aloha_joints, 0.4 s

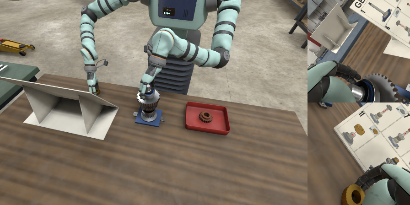R joints 16 67 -37 101 59 -43 35, 446 -360 14, 0 0 -100, 97 26 0, 34, tips 13 16 104, 18 62 105, 3 63 105. L joints 56 13 -39 92 57 -111 78, 526 -23 185, 0 0 -100, -97 26 0, 68, tips 13 1 105, 18 -80 106, 3 -79 106. Torso joints 297. Base. Camera 950 115 625, -63 -17 -76, -27 96 1
[0.979, 0.220, -0.672, 1.612, 0.993, -1.930, 1.357, 0.84, 0.013, 0.001, 0.105, 0.018, -0.080, 0.106, 0.003, -0.079, 0.106, 0.282, 1.178, -0.639, 1.769, 1.030, -0.752, 0.607, 0.42, 0.013, 0.016, 0.104, 0.018, 0.062, 0.105, 0.003, 0.063, 0.105, 0.297, 0.000, 0.000, 0.000]

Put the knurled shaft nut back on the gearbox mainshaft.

[0.969, 0.258, -0.644, 1.640, 1.024, -1.940, 1.336, 0.85, 0.013, 0.002, 0.105, 0.018, -0.080, 0.106, 0.003, -0.080, 0.105, 0.284, 1.182, -0.638, 1.774, 1.034, -0.757, 0.610, 0.23, 0.014, 0.029, 0.102, 0.017, 0.053, 0.103, 0.004, 0.057, 0.104, 0.297, 0.000, 0.000, 0.000]
